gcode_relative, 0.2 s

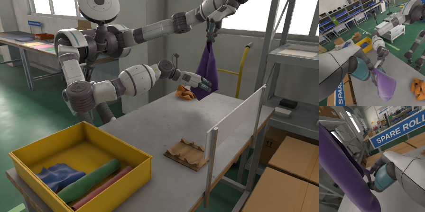R 830 147 1032, 24 83 -51, 96 -28 0, 28, tips 22 33 153, 30 82 154, 6 82 155. L 828 169 1283, -17 5 -98, 26 97 0, 0, tips 19 -50 153, 29 -64 155, 6 -57 152. Base. Camera 1386 -961 1465, -56 71 -42, 78 62 1

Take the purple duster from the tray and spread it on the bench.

T1 G91 G1 X-6.4 Y0.0 Z-0.5
